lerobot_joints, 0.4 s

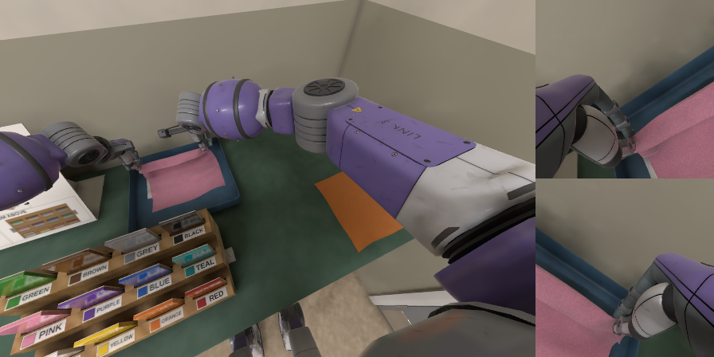R joints 100 1 -98 58 -130 55 -117, 634 84 99, 1 0 -100, 99 16 1, 0, tips 14 39 125, 20 52 126, 4 50 126, -13 47 122. L joints 100 53 -99 87 48 -49 63, 601 294 91, 0 1 -100, -99 -16 0, 0, tips 16 -42 122, 20 -56 124, 4 -54 124, -12 -52 122. Torso joints 464. Base. Head -15 55. Camera 141 -19 540, 56 -15 -82, -26 -97 0
{"right_j1.pos": 100.0, "right_j2.pos": 1.1, "right_j3.pos": -98.0, "right_j4.pos": 57.6, "right_j5.pos": -129.9, "right_j6.pos": 55.0, "right_j7.pos": -116.5, "right_grip.pos": 0, "right_thumb_x.pos": 14.3, "right_thumb_y.pos": 39.2, "right_thumb_z.pos": 125.3, "right_index_x.pos": 20.1, "right_index_y.pos": 52.2, "right_index_z.pos": 126.1, "right_middle_x.pos": 4.5, "right_middle_y.pos": 49.8, "right_middle_z.pos": 125.6, "right_ring_x.pos": -12.8, "right_ring_y.pos": 47.0, "right_ring_z.pos": 121.9, "left_j1.pos": 99.9, "left_j2.pos": 53.3, "left_j3.pos": -98.9, "left_j4.pos": 87.3, "left_j5.pos": 48.4, "left_j6.pos": -48.6, "left_j7.pos": 62.8, "left_grip.pos": 0, "left_thumb_x.pos": 16.1, "left_thumb_y.pos": -42.1, "left_thumb_z.pos": 121.8, "left_index_x.pos": 20.2, "left_index_y.pos": -55.8, "left_index_z.pos": 124.5, "left_middle_x.pos": 3.9, "left_middle_y.pos": -54.4, "left_middle_z.pos": 123.8, "left_ring_x.pos": -12.4, "left_ring_y.pos": -52.4, "left_ring_z.pos": 121.8, "t1.pos": 463.8, "forward.pos": 0.0, "left.pos": 0.0, "turn_left.pos": 0.0, "pan.pos": -15.0, "tilt.pos": 54.9}

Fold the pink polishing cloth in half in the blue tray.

{"right_j1.pos": 100.1, "right_j2.pos": 5.3, "right_j3.pos": -99.1, "right_j4.pos": 67.3, "right_j5.pos": -133.0, "right_j6.pos": 57.8, "right_j7.pos": -110.6, "right_grip.pos": 0, "right_thumb_x.pos": 17.4, "right_thumb_y.pos": 59.9, "right_thumb_z.pos": 117.5, "right_index_x.pos": 20.1, "right_index_y.pos": 40.2, "right_index_z.pos": 121.6, "right_middle_x.pos": 4.8, "right_middle_y.pos": 44.3, "right_middle_z.pos": 123.2, "right_ring_x.pos": -12.8, "right_ring_y.pos": 46.9, "right_ring_z.pos": 121.9, "left_j1.pos": 98.7, "left_j2.pos": 56.3, "left_j3.pos": -98.4, "left_j4.pos": 93.8, "left_j5.pos": 45.2, "left_j6.pos": -50.5, "left_j7.pos": 66.7, "left_grip.pos": 0, "left_thumb_x.pos": 17.1, "left_thumb_y.pos": -51.7, "left_thumb_z.pos": 118.0, "left_index_x.pos": 19.9, "left_index_y.pos": -47.8, "left_index_z.pos": 121.4, "left_middle_x.pos": 4.1, "left_middle_y.pos": -52.5, "left_middle_z.pos": 122.9, "left_ring_x.pos": -12.4, "left_ring_y.pos": -52.3, "left_ring_z.pos": 121.8, "t1.pos": 463.8, "forward.pos": 0.0, "left.pos": 0.0, "turn_left.pos": 0.0, "pan.pos": -14.9, "tilt.pos": 54.9}
